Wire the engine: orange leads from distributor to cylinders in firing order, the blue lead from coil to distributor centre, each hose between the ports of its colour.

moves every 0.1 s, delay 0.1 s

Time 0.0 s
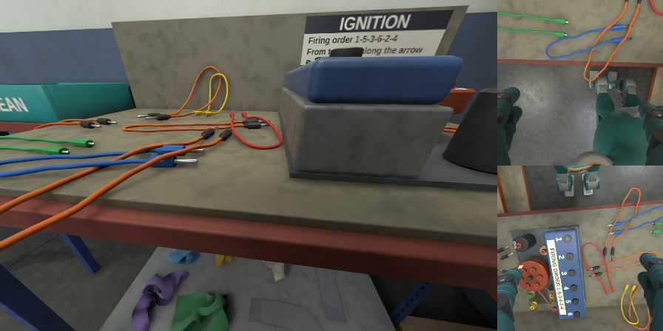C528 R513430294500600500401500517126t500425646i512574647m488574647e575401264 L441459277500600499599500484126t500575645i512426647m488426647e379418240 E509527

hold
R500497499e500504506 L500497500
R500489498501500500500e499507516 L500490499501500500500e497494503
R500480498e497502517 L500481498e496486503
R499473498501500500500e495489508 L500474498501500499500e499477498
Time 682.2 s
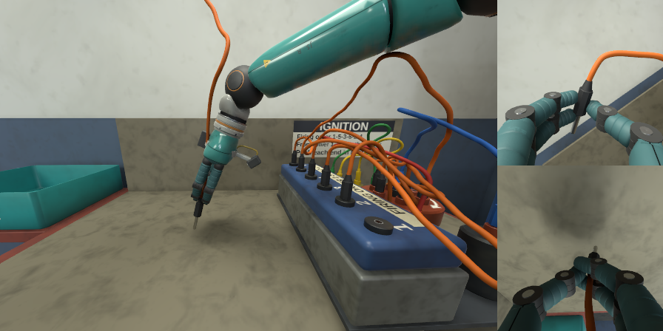C514 R476540333461592504496503400000t500497645i512502646m488502647e561465294 L449438329521500598581556483008t500515645i512490646m488489646e373458240 E496513

Rt500478501i500522501m500521500
Ri500519501m500520500
Ri500513500m500514499
Ri500509500m500510499
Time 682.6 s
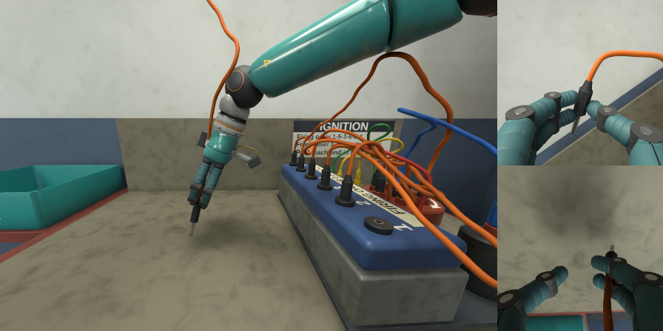C514 R476540333461592504496503400029t500476646i512522646m488524647e561465294 L449438329521500598581556483008t500515645i512490646m488489646e373458240 E496513

Ri500507500
Ri500504500m500502500
Rm500498500 Lt500491496i500506497m500508497
Ri500500501m500496500
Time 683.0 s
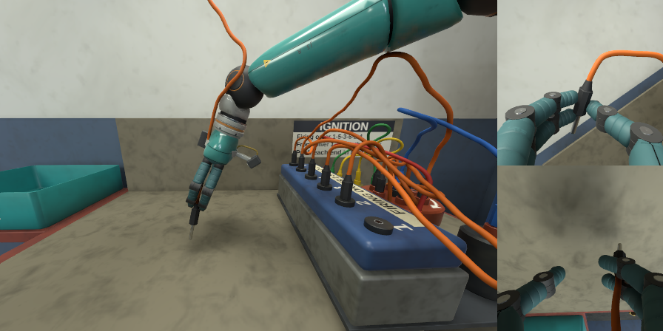C514 R476540333461592504496503400038t500475646i512528646m488532646e561465294 L449438329521500598581556483008t500515645i512490646m488489646e373458240 E496513

Rm500495501
Ri500498501m500494501 Li500506498
Ri500498500m500494500 Lt500489496i500507498
Ri500498500m500494500 Lt500488495i500508497m500510496
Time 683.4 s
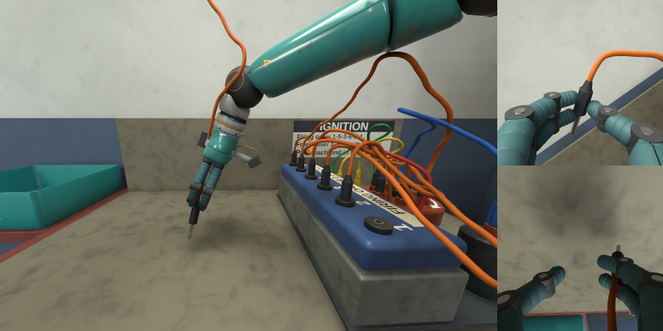C514 R476540333461592504496503400035t500475646i512526647m488528647e561465294 L449438329521500598581556483009t500515645i512490646m488489646e373458240 E496513

Lt500487495i500509497
Ri500499500m500496500 Lt500488495
Lt500486495i500509496m500511496
Li500510496
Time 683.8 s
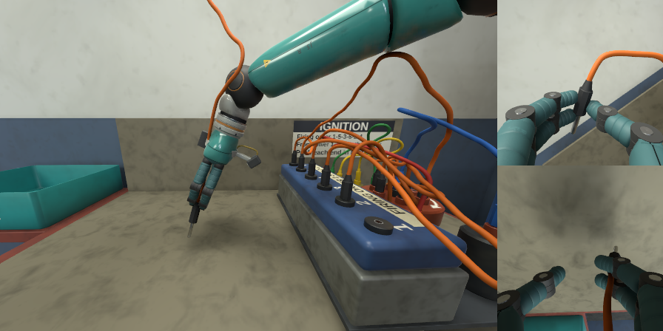C514 R476540333461592504496503400032t500475646i512524647m488524647e561465294 L449438329521500598581556483008t500515645i512490646m488489646e373458240 E496513

Rm500498499
hold
Ri500501500m500499499 Lm500511495
hold
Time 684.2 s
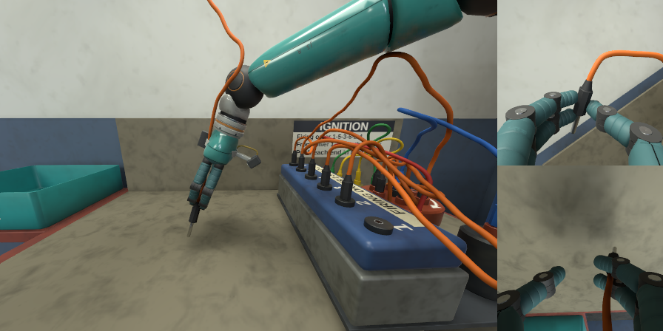C514 R476540333461592504496503400031t500475646i512523647m488522646e561465294 L449438329521500598581556483008t500515646i512490646m488489646e373458240 E496513

Ri500502500
Rm500501500
hold
hold
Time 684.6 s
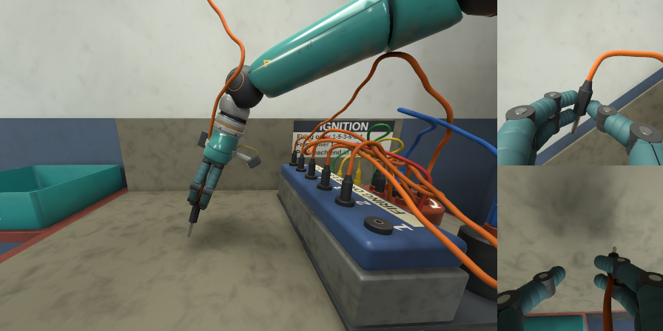C514 R476540333461592504496503400032t500475646i512524646m488523646e561465294 L449438329521500598581556483008t500515646i512490646m488489646e373458240 E496513

hold
hold
Rm500513500
Rm500518502
